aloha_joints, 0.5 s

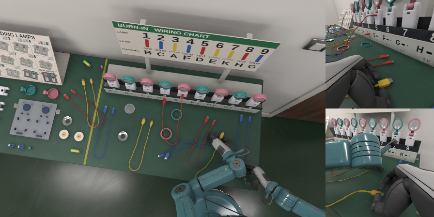R joints 25 36 -61 132 13 -58 79, 338 6 60, -11 61 -79, 98 17 0, 1, tips 17 34 107, 18 57 109, 7 44 65. L joints 32 12 -57 96 -24 -96 136, 520 112 -3, 57 -19 -80, -31 -95 0, 16, tips 17 -25 106, 17 -68 107, 7 -44 74. Torso joints 297. Base. Camera 291 398 1357, 24 3 -97, 14 -99 1
[0.553, 0.216, -0.993, 1.669, -0.415, -1.676, 2.367, 0.17, 0.017, -0.025, 0.106, 0.017, -0.068, 0.107, 0.007, -0.044, 0.074, 0.437, 0.635, -1.059, 2.308, 0.231, -1.011, 1.372, 0.02, 0.017, 0.034, 0.107, 0.018, 0.057, 0.109, 0.007, 0.044, 0.065, 0.297, 0.000, 0.000, 0.000]

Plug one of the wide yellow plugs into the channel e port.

[0.555, 0.211, -0.993, 1.646, -0.413, -1.659, 2.370, 0.10, 0.017, -0.029, 0.107, 0.017, -0.064, 0.108, 0.007, -0.044, 0.074, 0.439, 0.636, -1.058, 2.306, 0.235, -1.009, 1.371, 0.00, 0.018, 0.037, 0.105, 0.019, 0.052, 0.106, 0.007, 0.044, 0.065, 0.297, 0.000, 0.000, 0.000]
